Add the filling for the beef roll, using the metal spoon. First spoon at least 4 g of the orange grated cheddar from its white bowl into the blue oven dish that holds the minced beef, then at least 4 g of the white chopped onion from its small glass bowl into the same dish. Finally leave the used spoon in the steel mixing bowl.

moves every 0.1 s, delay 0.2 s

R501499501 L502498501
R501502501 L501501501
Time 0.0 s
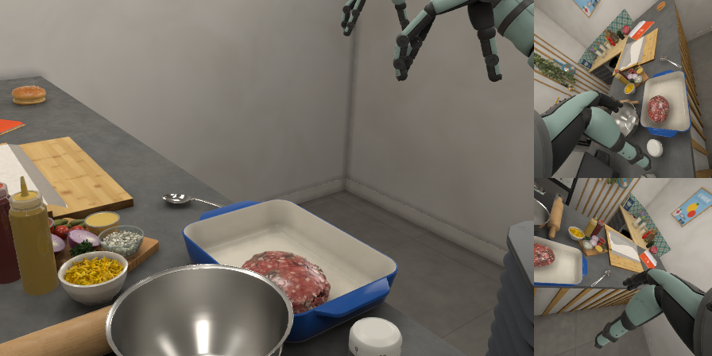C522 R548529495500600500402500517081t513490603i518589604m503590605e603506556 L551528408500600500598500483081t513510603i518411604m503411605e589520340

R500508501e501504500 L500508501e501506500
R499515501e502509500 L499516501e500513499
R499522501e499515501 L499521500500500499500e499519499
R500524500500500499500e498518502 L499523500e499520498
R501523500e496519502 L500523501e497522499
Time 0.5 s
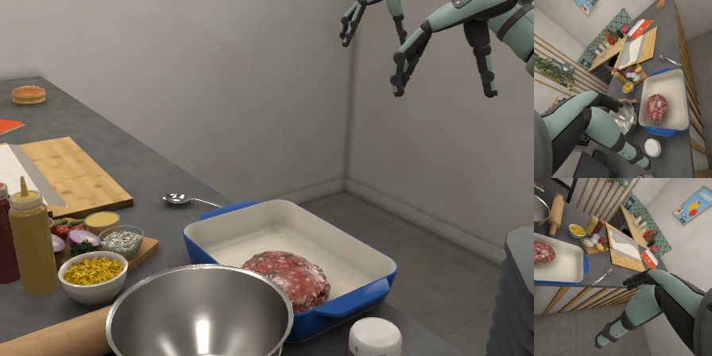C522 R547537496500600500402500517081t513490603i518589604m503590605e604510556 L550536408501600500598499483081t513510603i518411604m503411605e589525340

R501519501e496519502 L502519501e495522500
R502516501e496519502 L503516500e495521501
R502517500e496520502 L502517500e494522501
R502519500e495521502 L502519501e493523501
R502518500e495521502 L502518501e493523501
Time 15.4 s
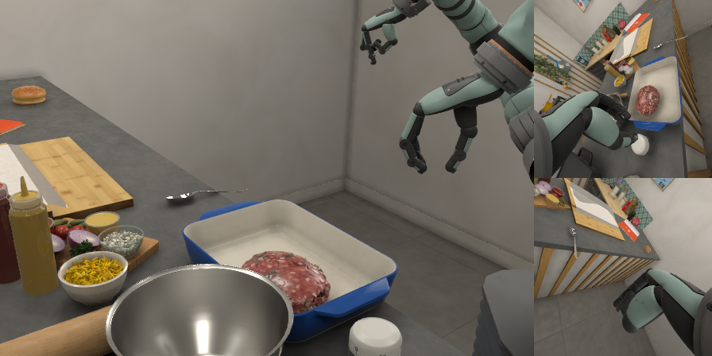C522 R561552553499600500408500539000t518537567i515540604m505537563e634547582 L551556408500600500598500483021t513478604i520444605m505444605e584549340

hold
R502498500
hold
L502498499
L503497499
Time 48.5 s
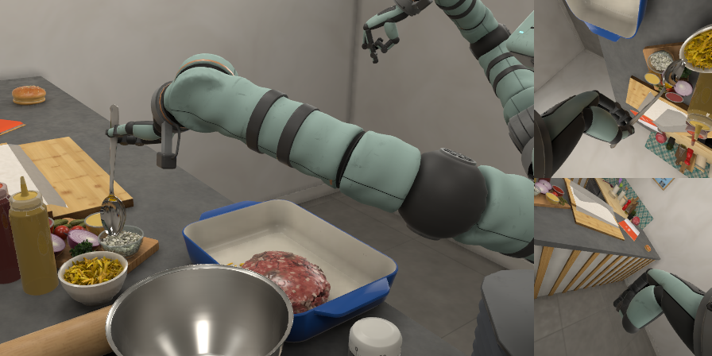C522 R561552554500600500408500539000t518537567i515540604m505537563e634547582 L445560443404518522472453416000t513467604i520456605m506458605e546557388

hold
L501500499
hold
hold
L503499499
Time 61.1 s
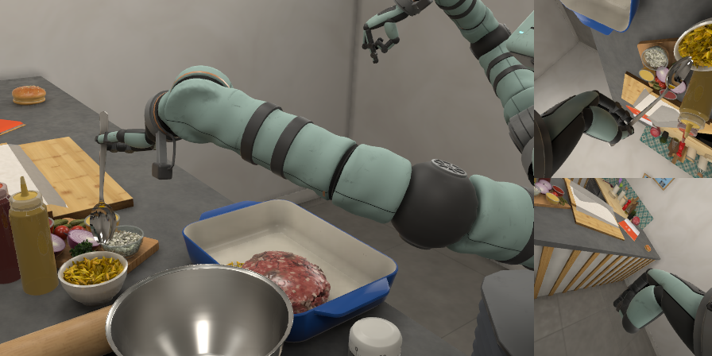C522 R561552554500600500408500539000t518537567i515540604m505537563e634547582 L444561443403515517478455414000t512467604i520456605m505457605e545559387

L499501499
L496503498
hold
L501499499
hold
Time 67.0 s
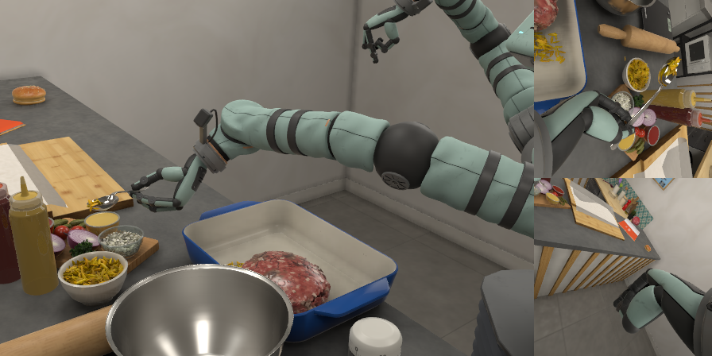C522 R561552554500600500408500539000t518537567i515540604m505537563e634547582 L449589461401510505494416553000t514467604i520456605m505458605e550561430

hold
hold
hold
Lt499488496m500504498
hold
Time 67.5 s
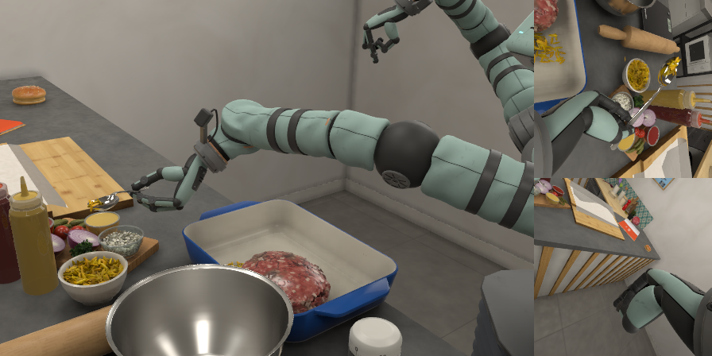C522 R561552554500600500408500539000t518537567i515540604m505537563e634547582 L449589461401510505494416553000t514467604i520456605m505458605e550561430

L505499499
L509499499500501500500
L517498501500502500500e504481491
Re500499500 L526497503500504500500e506472488
L533497504501505499500e507470487
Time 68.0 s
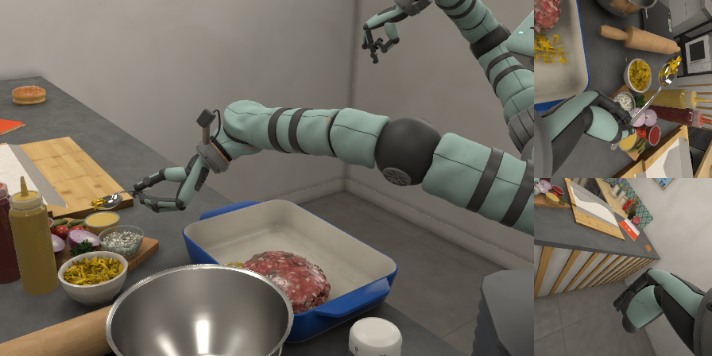C522 R561552554500600500408500539000t518537567i515540604m505537563e634547582 L452589461401510506494416553000t513467604i520456605m505458605e550555427

L537498505501505499500e509473486
L538498506501505499500
L538499507501505499500
L538498507501505499500
L538498507500505499500
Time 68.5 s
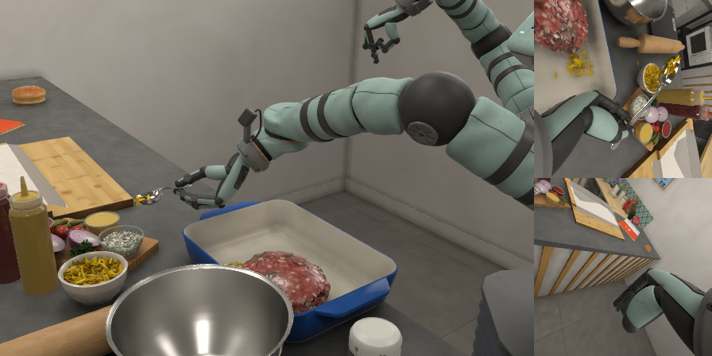C522 R561552554500600500408500539000t518537567i515540604m505537563e634547582 L470589465402511515499415552000t513467604i520456605m505458605e556539419

L538497506500505499500
L538498506501506499500
L537498506501506499500
L537498507501505499500
L535498507502505499500
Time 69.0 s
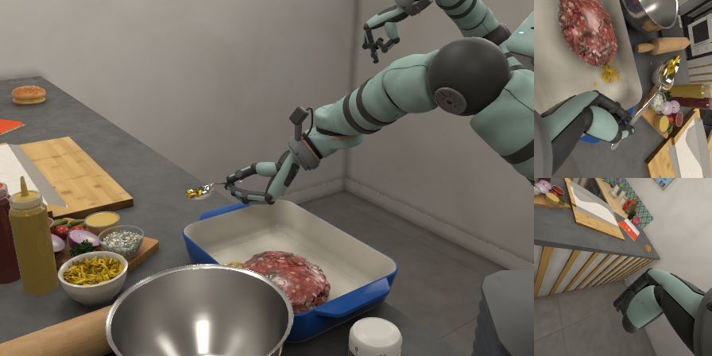C522 R561552554500600500408500539000t518537567i515540604m505537563e634547582 L491589470404511526504414551000t513467604i520456605m505458605e563529415

L531497507503504498500
L524496505506503496500
L516496505510502493500e498498487
L509495504513501492500e494502483
L505495503515501491500e491506480
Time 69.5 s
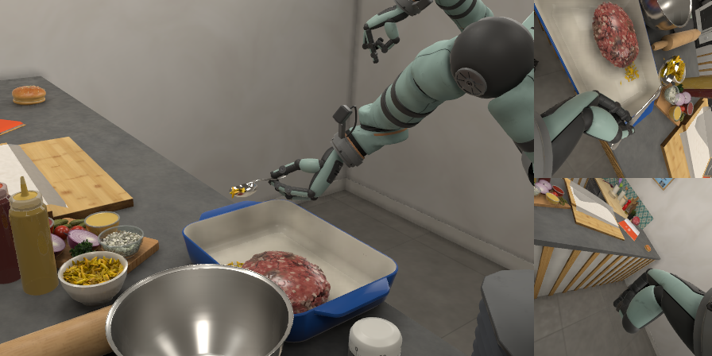C522 R561552554500600500408500539000t518537567i515540604m505537563e634546582 L507588474407513534503410544000t513467604i520456605m505458605e566525410

L502495502515501490500
L501494500515501490500
L501495499515501491500
L500495497515501491500
L499494496515501491500
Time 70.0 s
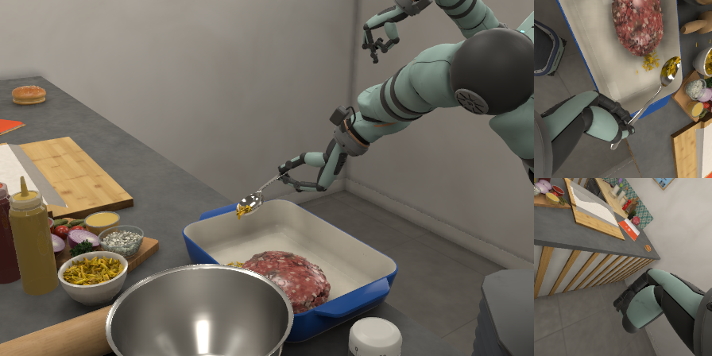C522 R561552554500600500408500539000t518537567i515540604m505537563e634546582 L509587476410519539488403520000t513467604i520456605m505458605e562528400

L498493495515500491500
L498492494515500491500
L497491493516500491500
L497490491516500491500
L496490490515501491500t499487495i497508497m500504498
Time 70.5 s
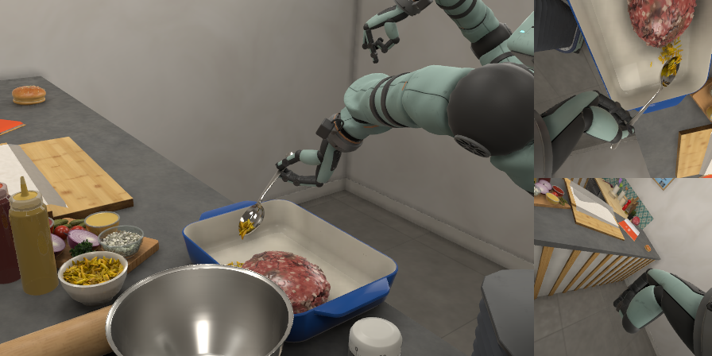C522 R561552554500600500408500539000t518537567i515540604m505537563e634546582 L508584474414523546469406489000t513467604i520456605m505458605e558536383

L495492489515501491500
L494493488515500491500
L494492488515500491500e500516479
L493492487515500491500e501516480
L492491485515500492500
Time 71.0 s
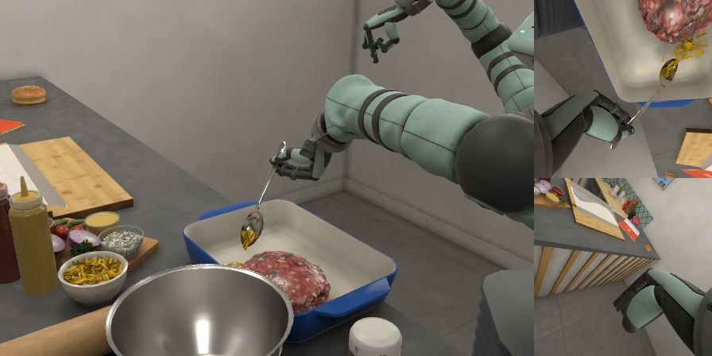C522 R561552554500600500408500539000t518537567i515540604m505537563e634546582 L505580469419523553453420463000t513467604i519455605m505458605e557545370

L492489484515500492500
L491489483515500491500
L491490482516500491500
L490491481516500491500
L490493481515501491500
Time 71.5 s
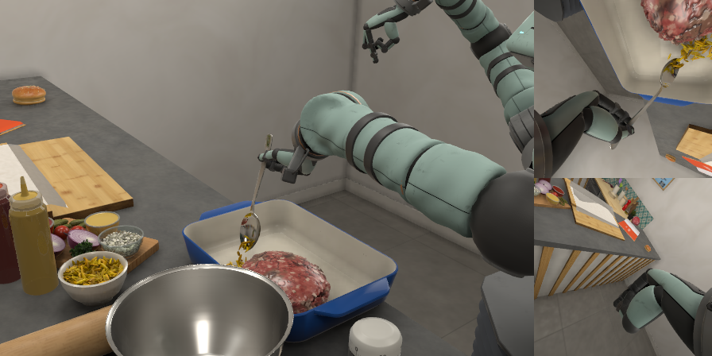C522 R561552554500600500408500539000t518537567i515540604m505537563e634547582 L500575461422520559441443442000t513467604i519456605m505458605e558556359

L491494482515501492500
L491494483514500492500
L493490486511500493500
L496483492507500496500
L499475499
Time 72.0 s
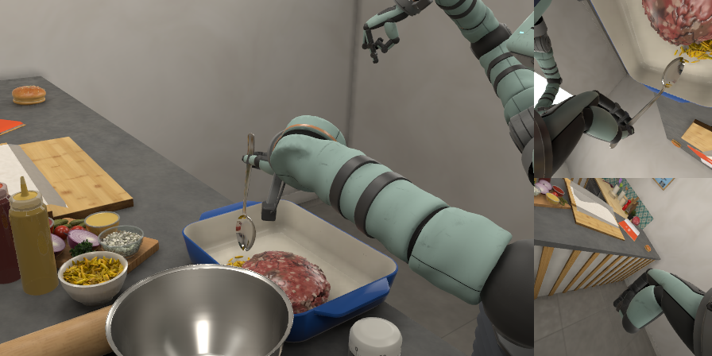C522 R561552553500600500408500539000t518537567i515540604m505537563e634547582 L494571451425516565434472431000t512467604i519456605m505457605e559566353

L502468505498499502500
L496470505495496503500
L485477502495494503500
L474487498496491502500
L464495495496488502500
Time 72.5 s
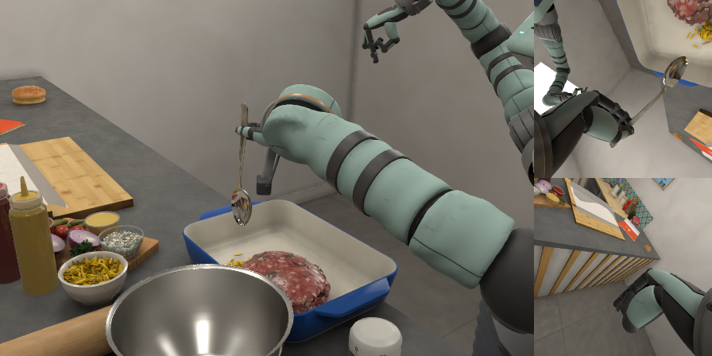C522 R561552553500600500408500539000t518537567i515540604m505537563e634547582 L491558451423516562437471428000t512467604i519456605m505457605e558559358

L458498493497487502500
L456499492497486501500
L456500492496486501500
L457500493496486502500
L458502493497487502500
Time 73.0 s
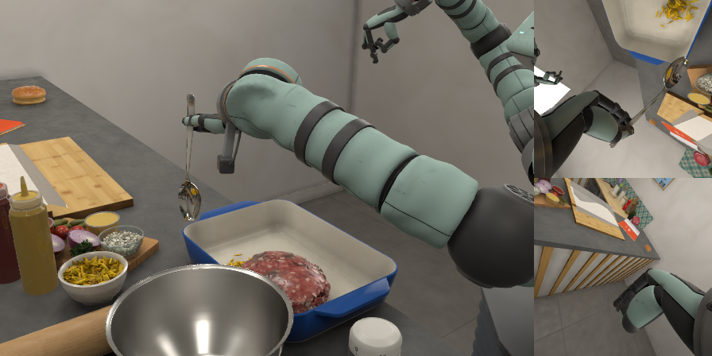C522 R561552553500600500408500539000t518537567i515540604m505537563e634547582 L469556447411518542454464418000t512467604i519456605m505457605e552556370

L461504492498490502500
L467507492498493501500
L475510493499495500500t499488495i499507497m500506497
L483510494
L490507496500499501500
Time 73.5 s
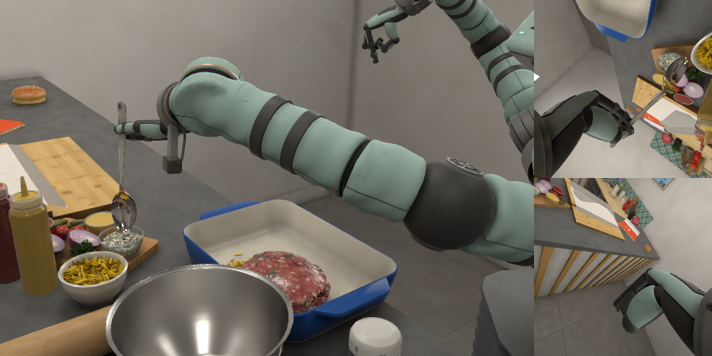C522 R561552554500600500408500539000t518537567i515540604m505537563e634547582 L447559443405518525470460414000t512467604i519456605m505457605e546558386

L496504497
hold
hold
hold
hold
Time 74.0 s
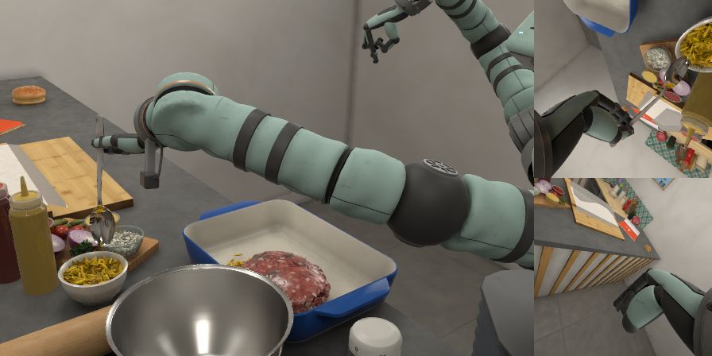C522 R561552554500600500408500539000t518537567i515540604m505537563e634547582 L442562442404517524471459413000t512467604i519456605m506457605e544560390

L502499500
Lt500488495m498507496
L502498500
hold
Lm500505497
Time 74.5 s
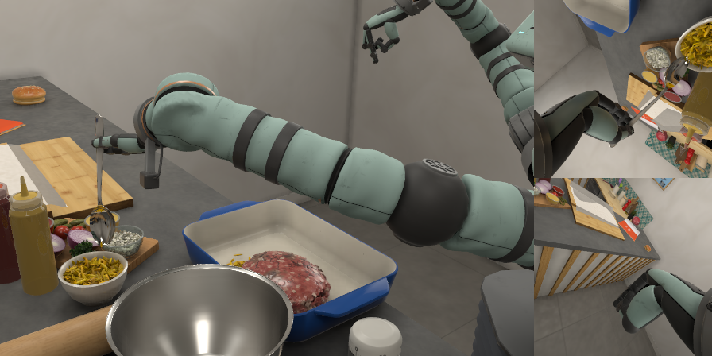C522 R561552554500600500408500539000t518537567i515540604m505537563e634547582 L442562442404517524471459413000t512467604i519456605m505457605e544560390

hold
hold
hold
hold
hold
hold
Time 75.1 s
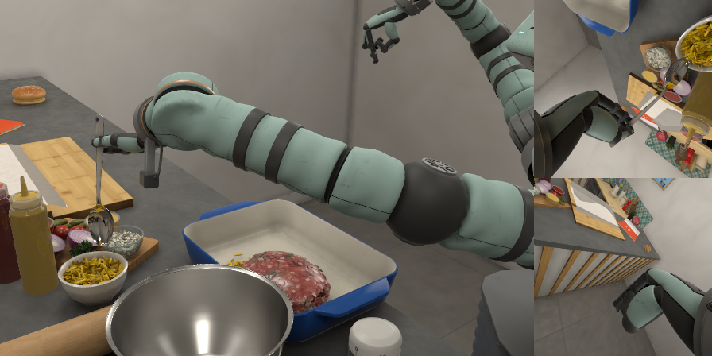C522 R561552554500600500408500539000t518537567i515540604m505537563e634547582 L442562442404517524471459413000t512467603i519456605m505457605e544560391

L503501495503499500500
L503504489507499500500
L503509482511498499500
L503513478514497499500
L503514481512498500500
L503514487507499500500
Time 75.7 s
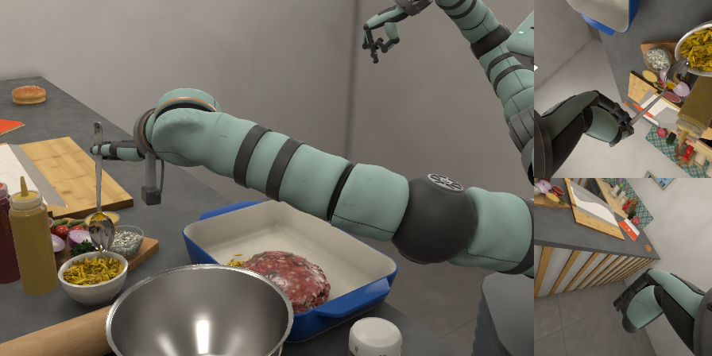C522 R561552554500600500408500539000t518537567i515540604m505537563e634547582 L443565437404515523473471408000t512467603i519456605m505457605e545566379

L503514496i500506497m499507496
L502513503498501500500
L502511508492501501500
L503510513487501501500
L504509516484502501500i498505498m500506497
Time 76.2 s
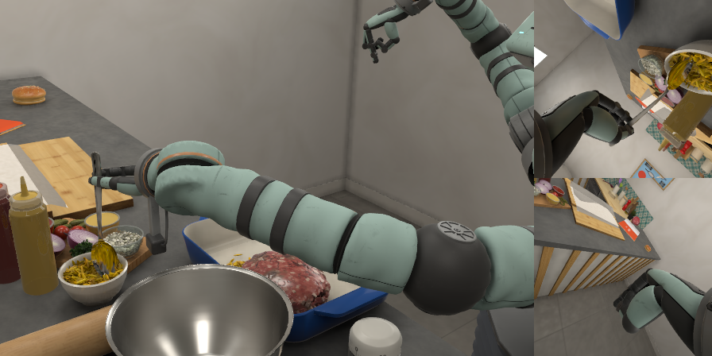C522 R561552553500600500408500539000t518537567i515540604m505537563e634547582 L443574433404514523474477406000t512467603i520457605m504457605e546571375

L504510517483502502500
L504511518482502502500
L504511517482501501500
L505512516482501501500
L505511514482502502500e499489523
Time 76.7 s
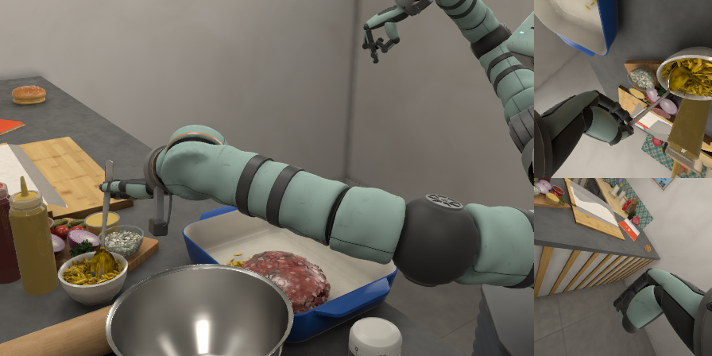C522 R561552554500600500408500539000t518537567i515540604m505537563e634547582 L444580443404518521472448419000t512467603i520456605m504457605e544565384

L505512512483502502500
L505512511483502502500
L505513510483502501500
L505512508483503501500t502488496
L505512507482503501500
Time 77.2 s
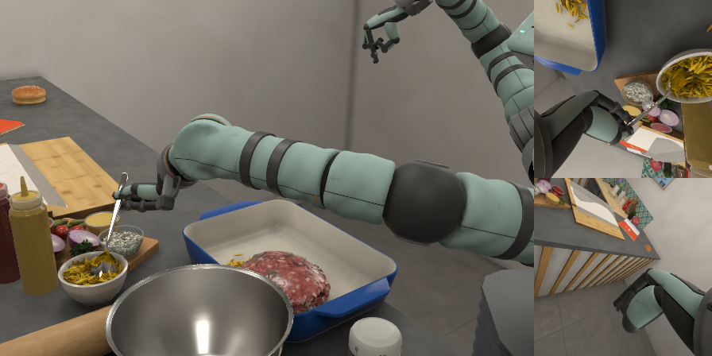C522 R561552554500600500408500539000t518537567i515540604m505537563e634546582 L445587450404521519472425440000t511467603i520456605m504457605e544560393

L505510506482503500500
L506508505483503501500
L506506505483503502500
L506504505483502503500
L506502505483501504500
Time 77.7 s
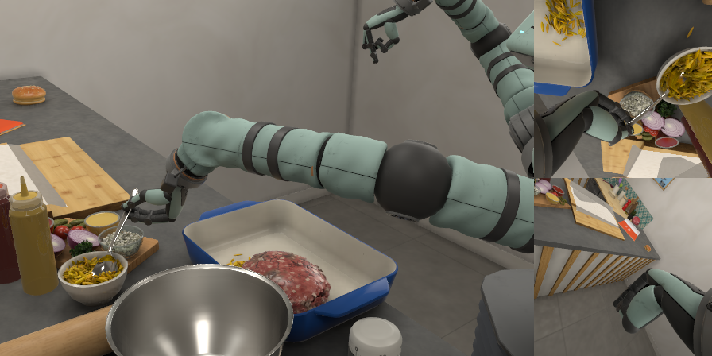C522 R561552554500600500408500539000t518537567i515540604m505537563e634546582 L447595455405525517471408473000t512467604i520456605m504457605e544558405

L505500505483501504500
L505499504482500505500
L505498503482500505500
L505499502483500505500i498508497
L504497502483500506500
